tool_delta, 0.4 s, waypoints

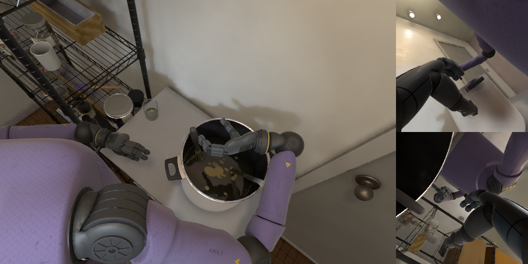R 92 540 279, -70 15 70, -71 -1 -70, 75, tips 17 -5 106, 26 85 107, 7 85 107. L -131 681 249, 83 50 -27, -47 87 15, 70, tips 17 3 106, 26 -83 106, 7 -83 106. Camera 916, 8 89 45, 100 -9 0

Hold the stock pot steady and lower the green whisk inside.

done
